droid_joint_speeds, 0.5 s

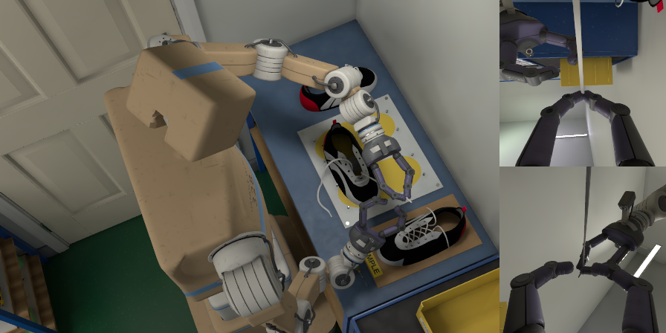R joints 6 9 -55 58 65 55 -3, 411 -148 239, 74 31 60, -65 58 50, 24, tips 0 -21 130, 0 20 130. L joints 55 5 -61 70 -41 7 -48, 431 -153 283, 6 -95 -30, 100 6 0, 0, tips 0 7 146, 0 -4 147. Torso joints 620. Base. Camera 51 -580 1660, 5 43 -90, 92 -37 -12

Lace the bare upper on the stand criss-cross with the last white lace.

[0.10, -0.04, -0.04, 0.01, -0.07, -0.13, -0.05, 0.81, 0.000, 0.000, 0.000, 0.000, 0.000, 0.000, 0.00, 0.00, 0.00, 0.00, 0.00, 0.00, 0.00, 1.00, 0.000, 0.000, 0.000, 0.000, 0.000, 0.000, 0.000, 0.000, 0.000, 0.000]
